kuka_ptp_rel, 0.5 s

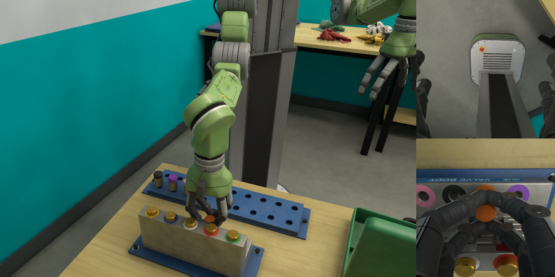R joints 34 11 13 71 141 116 61, 445 -441 89, 0 0 -100, 69 72 0, 0, tips 19 -4 146, 18 5 146, -18 5 146, -18 -5 145. L joints -18 -46 87 74 114 154 -138, 374 102 283, 0 0 -100, 0 -100 0, 126, tips 18 74 147, 18 -74 147, -18 -74 147, -18 74 147. Torso joints 791. Base. Camera 904 -635 595, -79 33 -51, 39 92 -1

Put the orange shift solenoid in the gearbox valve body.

R: PTP_REL {A1 0.00, A2 0.26, A3 -0.51, A4 -0.53, A5 0.63, A6 -1.16, A7 0.62}
